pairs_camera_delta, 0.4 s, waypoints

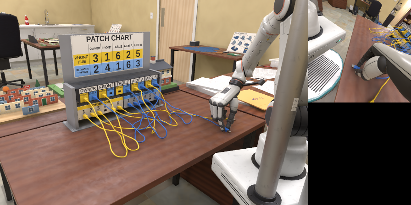R 331 111 1101, 5 98 19, -91 12 -41, 0, tips 21 53 176, 22 82 179, 9 62 101, -14 57 90, -30 56 81. Base. Camera 508, 2 -93 -36

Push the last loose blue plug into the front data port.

position x=+3 y=-17 z=-6 rotation rx=+0.3 ry=+0.4 rz=-0.9 thumb thumb_x=+4 thumb_y=+28 thumb_z=-11 index index_x=+6 index_y=-32 index_z=-13 middle middle_x=+0 middle_y=+0 middle_z=-7 ring ring_x=+0 ring_y=+1 ring_z=-7 little little_x=+0 little_y=+2 little_z=-5 | base forward=+0 left=+0 turn_left=+0.0
